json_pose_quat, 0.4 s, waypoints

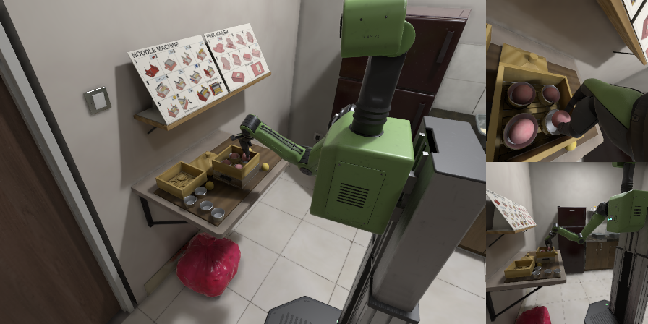R 513 -409 132, -13 -7 -99, 67 -74 -3, 12, tips 15 27 124, 15 65 125, 7 43 68, -10 41 60. Base. Camera 75 573 828, 34 -75 -57, -91 -41 -1
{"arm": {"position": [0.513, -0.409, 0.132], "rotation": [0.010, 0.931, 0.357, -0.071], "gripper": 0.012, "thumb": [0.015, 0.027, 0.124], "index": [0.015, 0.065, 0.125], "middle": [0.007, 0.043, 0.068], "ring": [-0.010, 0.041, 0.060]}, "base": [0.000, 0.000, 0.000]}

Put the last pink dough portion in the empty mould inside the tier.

{"arm": {"position": [0.514, -0.410, 0.111], "rotation": [0.016, 0.928, 0.368, -0.064], "gripper": 0.000, "thumb": [0.015, 0.031, 0.123], "index": [0.016, 0.061, 0.124], "middle": [0.007, 0.043, 0.069]}, "base": [0.000, 0.000, 0.001]}
